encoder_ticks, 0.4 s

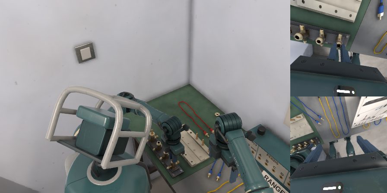R joints 99 22 -74 98 -78 108 -101, 413 -51 267, 0 0 -100, 0 -100 0, 110. L joints 63 52 -68 129 -103 100 -101, 342 183 80, 0 0 -100, 10 -99 0, 14. Torso joints 351. Base. Camera -5 -517 1096, 26 73 -64, 92 -39 -8
3179,2297,1206,3161,1158,3275,900,110,2766,2639,1272,3518,880,3186,897,14,351,0,0,2048

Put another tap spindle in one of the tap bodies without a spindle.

3179,2297,1206,3161,1158,3274,900,110,2774,2639,1278,3509,891,3191,888,22,351,0,0,2048
